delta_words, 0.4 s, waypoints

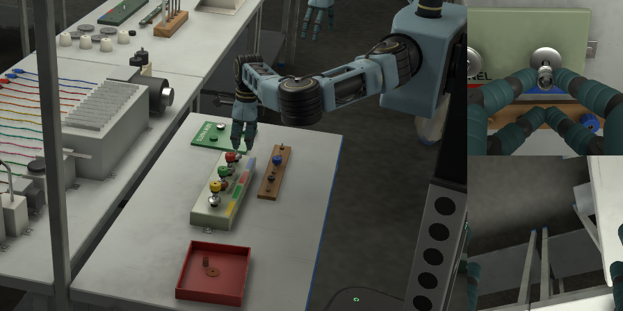R 303 696 2149, 0 100 0, -48 0 -88, 112, tips 19 -66 131, 19 66 131, -19 66 131, -19 -66 131. L 77 883 1717, 0 100 0, 22 0 97, 9, tips 19 13 130, 19 -13 130, -19 -6 130, -19 6 130. Base. Camera 981, 3 47 88, 100 -6 0

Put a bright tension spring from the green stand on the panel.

R right 0 L down 20 tipaway 0 close 9t500495498i500509497m500508496r500492496 B500500500
